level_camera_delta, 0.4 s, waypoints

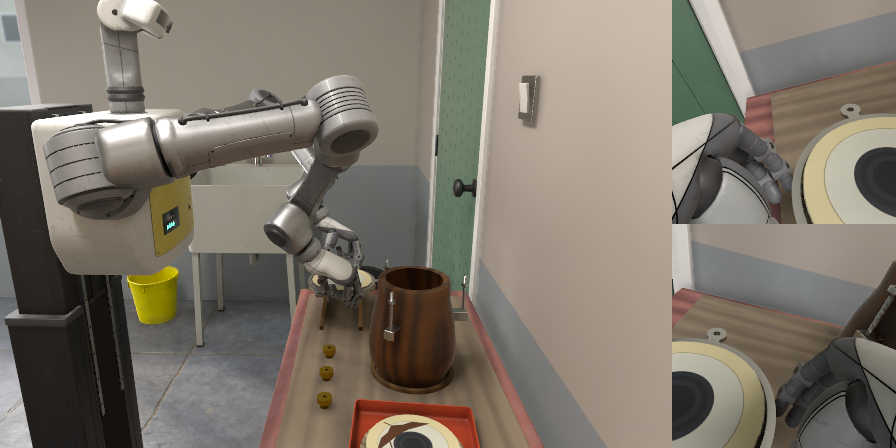R 7 499 1073, 3 94 34, 96 6 -26, 31, tips 15 28 134, 25 74 136, 7 75 135, -11 43 69. L 17 500 1256, 0 94 -33, -99 -6 -16, 32, tips 15 -27 134, 26 -75 135, 6 -75 135, -11 -44 71. Base. Camera 595, 0 28 96, 100 1 0

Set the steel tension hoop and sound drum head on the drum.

R499420502500500500499t500500500i500499500m500500500r500500500 L499419497499500500501t500501501i500501500m500500500r500500500 B500500500
